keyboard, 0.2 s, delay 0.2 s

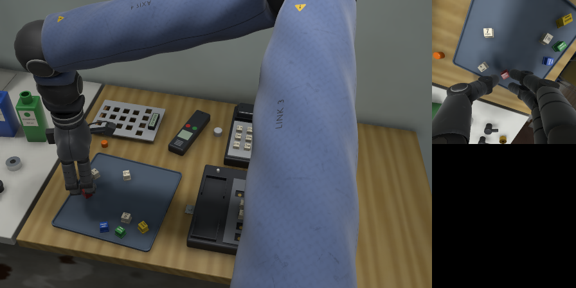R -252 746 611, 1 100 0, 17 0 -99, 17, tips 0 -21 177, 15 19 178, -15 19 178. Base. Camera 806, 4 71 70, 100 -6 0

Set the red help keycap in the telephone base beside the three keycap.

> a1 f10 w3 e1
